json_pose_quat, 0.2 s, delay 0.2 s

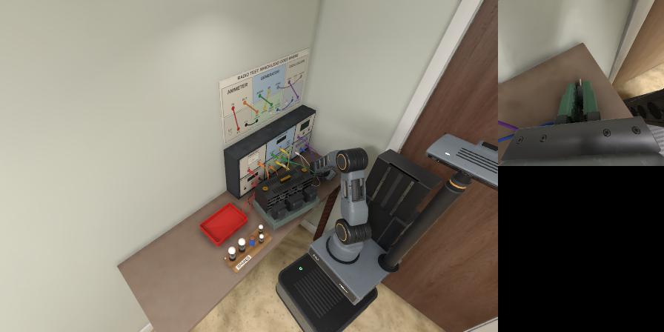R -228 -338 23, -83 12 -55, 15 99 -1, 10. Base. Camera 773 238 1039, -41 -61 -68, -84 55 1
{"arm": {"position": [-0.228, -0.338, 0.023], "rotation": [0.475, -0.067, -0.877, -0.033], "gripper": 0.010}, "base": [0.000, 0.000, 0.000]}

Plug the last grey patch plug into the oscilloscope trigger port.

{"arm": {"position": [-0.226, -0.341, 0.047], "rotation": [0.436, 0.012, -0.900, 0.012], "gripper": 0.000}}
